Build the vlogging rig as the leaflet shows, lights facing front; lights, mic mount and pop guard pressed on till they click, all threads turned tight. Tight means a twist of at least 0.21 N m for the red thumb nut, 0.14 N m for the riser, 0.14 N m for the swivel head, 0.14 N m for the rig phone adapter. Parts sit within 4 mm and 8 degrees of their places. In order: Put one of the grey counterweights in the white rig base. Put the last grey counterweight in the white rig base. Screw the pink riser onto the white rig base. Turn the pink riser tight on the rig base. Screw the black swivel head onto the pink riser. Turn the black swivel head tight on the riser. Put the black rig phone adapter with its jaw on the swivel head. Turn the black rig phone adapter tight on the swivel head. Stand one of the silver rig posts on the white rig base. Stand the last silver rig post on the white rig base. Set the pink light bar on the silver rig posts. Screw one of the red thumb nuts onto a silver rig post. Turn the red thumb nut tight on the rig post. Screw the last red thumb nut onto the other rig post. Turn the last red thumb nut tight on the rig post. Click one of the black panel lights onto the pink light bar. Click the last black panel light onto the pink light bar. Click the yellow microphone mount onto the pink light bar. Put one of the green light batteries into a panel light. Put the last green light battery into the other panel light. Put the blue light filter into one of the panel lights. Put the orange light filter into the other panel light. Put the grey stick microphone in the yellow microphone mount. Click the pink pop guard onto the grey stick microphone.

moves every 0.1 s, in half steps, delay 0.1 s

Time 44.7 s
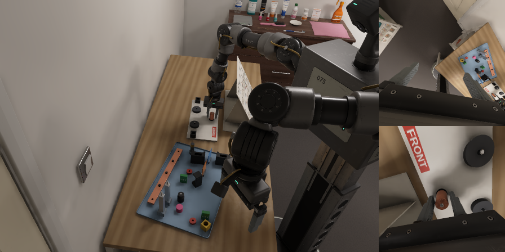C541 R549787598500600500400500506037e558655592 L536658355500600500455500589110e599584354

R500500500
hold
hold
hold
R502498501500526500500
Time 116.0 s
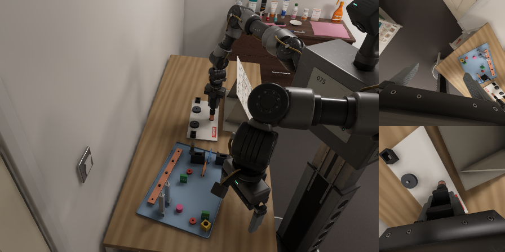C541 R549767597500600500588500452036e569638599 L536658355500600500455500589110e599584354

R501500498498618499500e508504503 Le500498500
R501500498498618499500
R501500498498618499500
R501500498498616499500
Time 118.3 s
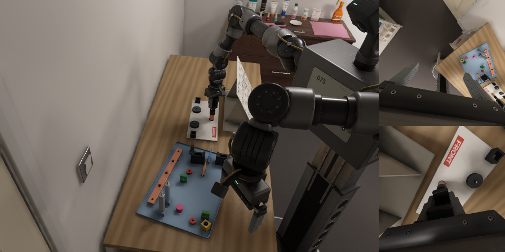C541 R549767598500600501419500442036e570638600 L536658355500600500455500589110e599584354

hold
hold
hold
R501498498500488500500
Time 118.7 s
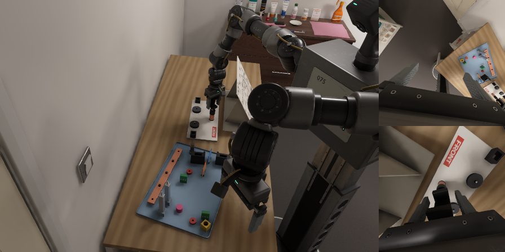C541 R549767598500600500419500442063e570638600 L536658355500600500455500589110e599584354

R502498497498450499500
R502498497498412499500
R501500498500390500500
R498500499499384502500
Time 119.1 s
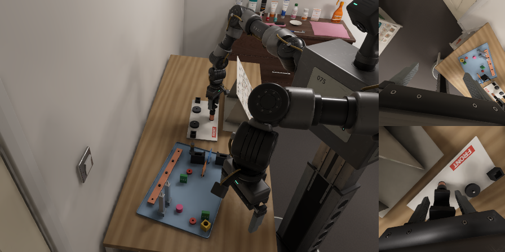C541 R549767597500600500447500415063e570638600 L536658355500600500455500589110e599584354

R500500500500384500500
R500500500500384500500
R501500498500384500500
R501500498500384500500
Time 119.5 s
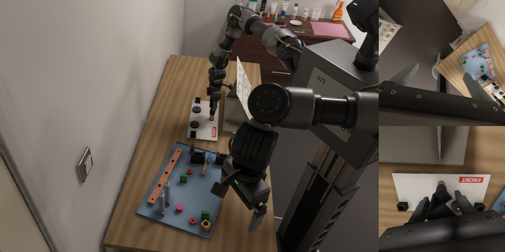C541 R549767597500600500523500403063e569638599 L536658355500600500455500589110e599584354

R500500500500384500500
R500500500500384500500
R500500500500384500500
R500500500499384502500
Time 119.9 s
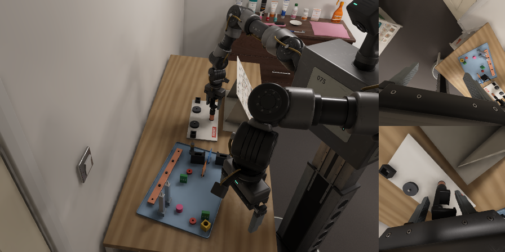C541 R549767597500600500585499447063e568638599 L536658355500600500455500589110e599584354

R500498500499384502500e505500503 Le500500500
R502498501500384500500
R501498498502384501500
R503500499500394500462
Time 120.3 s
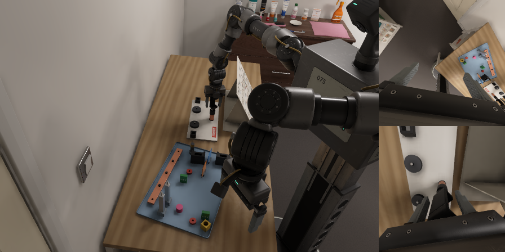C541 R549767597500600500597500523063e569638599 L536658355500600500455500589110e599584354

R500500500500434500500
R500500500500472500500
hold
hold
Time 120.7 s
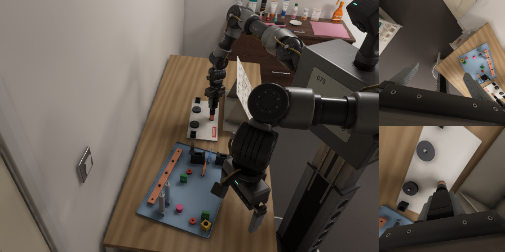C541 R549767597500600500581500559036e568637599 L536658355500600500455500589110e599584354

hold
R498500499500510500500
R498500499500548500500
R498500499500588500500
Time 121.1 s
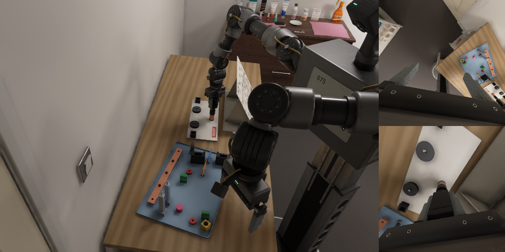C541 R549767597500600500583500555036e568637599 L536658355500600500455500589110e599584354

R498500499500610500500
R500500500500616500500
R500500500500616500500
R501500498500616500500
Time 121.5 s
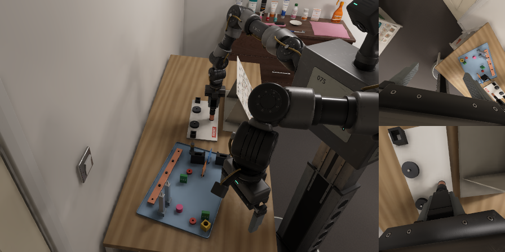C541 R549767597500600500599500486036e568637599 L536658355500600500455500589110e599584354

R501500498500616500500
R501500498500616500500e508504503 Le500500500
R501500498498616499500
R501500498498616499500
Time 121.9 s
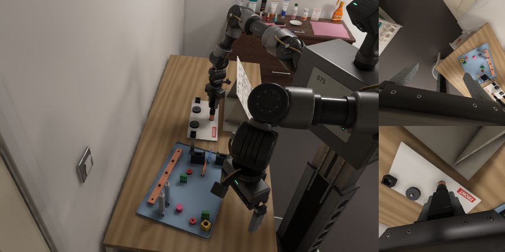C541 R549767597500600500560500420036e569638599 L536658355500600500455500589110e599584354

R501500498498616499500
R501500498500616500500
R501500498498616499500
R501500498498616499500
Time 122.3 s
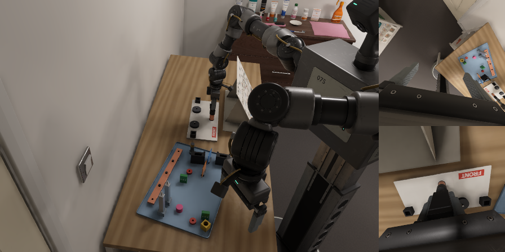C541 R549767598500600500486500401036e569638599 L536658355500600500455500589110e599584354

R502500497498616499500
R502500497498606499500
R502500497498568499500
hold
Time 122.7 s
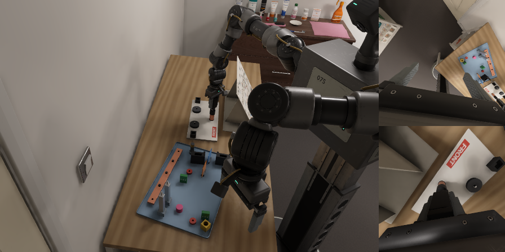C541 R549767598500600500423500436036e569638599 L536658355500600500455500589110e599584354

hold
hold
R501500498500500500500
hold
hold
hold
R500500500500500500500
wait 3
R500500500500500500527
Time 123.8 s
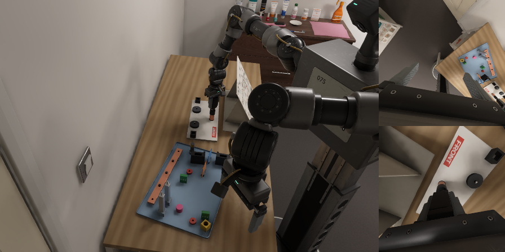C541 R549767598500600501419500442036e569638599 L536658355500600500455500589110e599584354

hold
hold
hold
hold
hold
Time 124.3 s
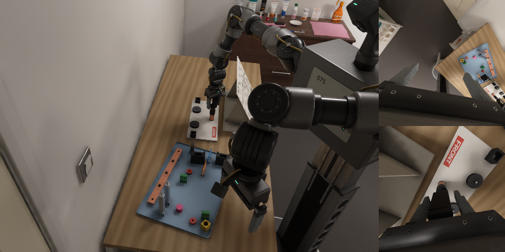C541 R549767598500600500419500442063e569638599 L536658355500600500455500589110e599584354

R501498498500498500500
R501498498498468499500
R501500498498424499500
R501500498500394500500
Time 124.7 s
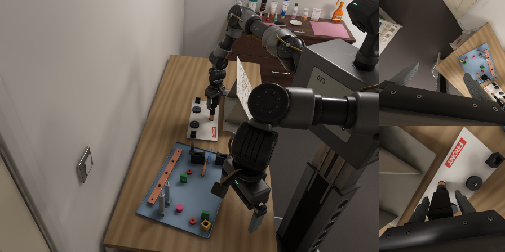C541 R549767598500600500427500432063e569638599 L536658355500600500455500589110e599584354

R501500498500384500500
R501500498500386500500
R500500500500384500500
R498500499499384502500
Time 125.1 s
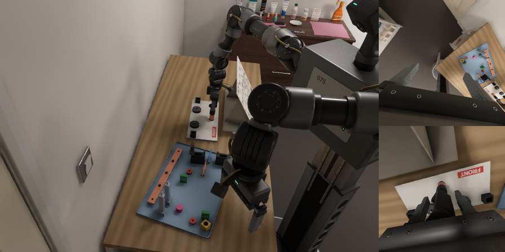C541 R549767597500600500496500400063e569638599 L536658355500600500455500589110e599584354

R500500500500384500500
R500500500500384500500
R501500498500386500500
R501500498500384500500
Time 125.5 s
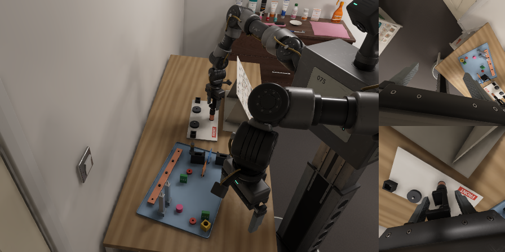C541 R549767597500600500568500427063e568638599 L536658355500600500455500589110e599584354

R501500498500384500500
R500498500500384500500
R500498500499384502500
R500500500499384502500e505500503 Le500500500
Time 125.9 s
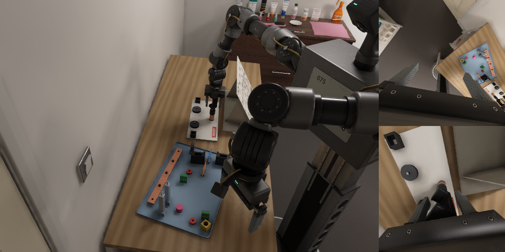C541 R549767597500600500600500496063e567637599 L536658355500600500455500589110e599584354

R500500500500386500462
R498500499500416500500
R502500501500458500500
hold
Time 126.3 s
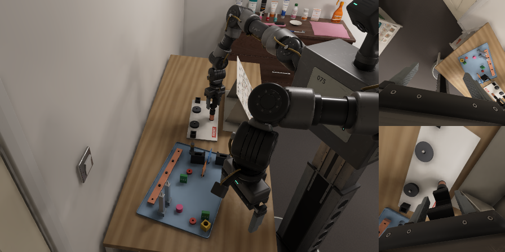C541 R549767597501600500582500557054e568638599 L536658355500600500455500589110e599584354

hold
hold
hold
R498498499500532500500
R498500499500574500500
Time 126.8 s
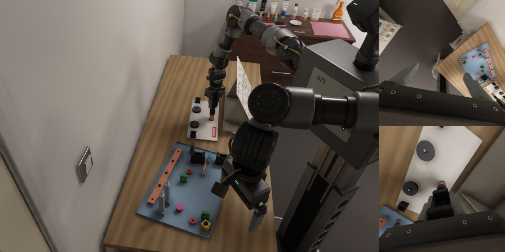C541 R549767597500600499581500559036e568638599 L536658355500600500455500589110e599584354

R501500498500604500500
R501500498500614500500
R501500498500616500500
R500500500500616500500
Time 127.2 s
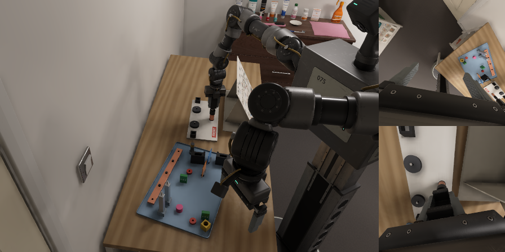C541 R549767597500600500600500503036e568638599 L536658355500600500455500589110e599584354

R501500498500616500500
R501500498500616500500
R501500498498616499500
R501500498498616499500
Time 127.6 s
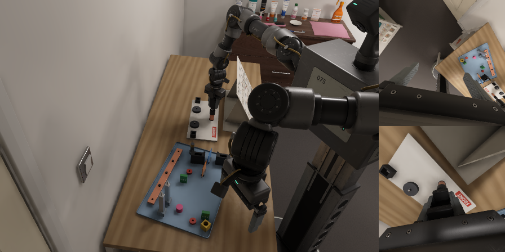C541 R549768597499600500573500431036e568637599 L536658355500600500455500589110e599584354

R501500498499616497500
R501500498499616497500e508504503 Le500500500
R501500498498616499500
R502500497498616499500
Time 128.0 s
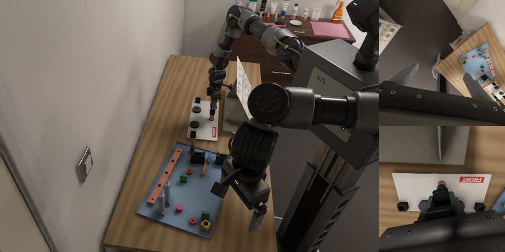C541 R549768598500600500503500400036e568638599 L536658355500600500455500589110e599584354

R502500497498616499500
R502500497498614499500
R502498497498584499500
R501498496498542499500
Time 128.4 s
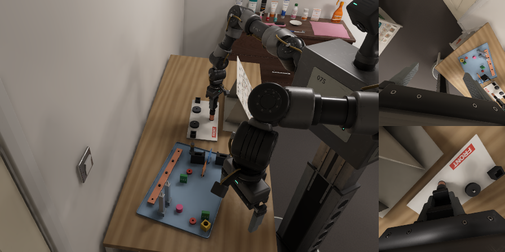C541 R549768598500600501431500427036e569638599 L536658355500600500455500589110e599584354

hold
hold
R501498496497500501527
hold
